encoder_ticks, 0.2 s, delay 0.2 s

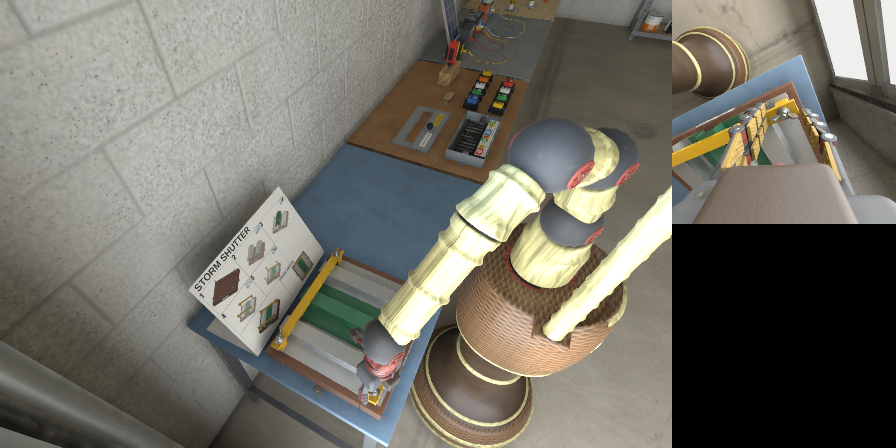R joints -61 18 36 90 0 36 -97, 299 488 909, 0 0 -100, 38 93 0, 58. Torso joints 259. Base. Camera 226 769 1834, 34 -57 -75, -87 -49 -3
1352,2256,2458,3069,2047,2456,948,58,259,0,0,2048

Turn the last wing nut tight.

1351,2256,2458,3070,2045,2455,384,18,259,0,0,2048
